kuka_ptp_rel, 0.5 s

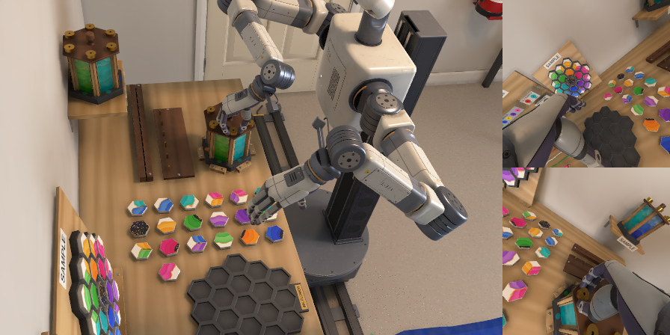R joints 108 1 -95 107 73 -95 115, 441 98 163, -1 0 -100, 99 -17 -1, 18, tips 14 30 124, 23 63 125, 6 62 125, -10 43 56, -22 42 51. L joints 88 93 -52 105 92 -89 13, 429 499 308, 0 0 -100, -100 0 0, 96, tips 15 12 123, 21 -106 124, 4 -106 125, -13 -107 122, -28 -104 102. Torso joints 624. Base. Camera 723 1140 1197, -22 -64 -74, -97 21 11

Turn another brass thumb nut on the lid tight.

R: PTP_REL {A1 -1.38, A2 -7.83, A3 0.08, A4 -12.49, A5 10.47, A6 -13.45, A7 23.75}
R: GRIP(24.6)
R: SET_thumb({thumb_x -2.3, thumb_y -13.1, thumb_z 2.3})
R: SET_index({index_x 0.8, index_y 8.6, index_z 1.5})
R: SET_middle({middle_x 0.2, middle_y 10.2, middle_z 2.4})
L: PTP_REL {A1 0.04, A2 0.08, A3 0.05, A4 0.17, A5 0.04, A6 -0.04, A7 0.09}
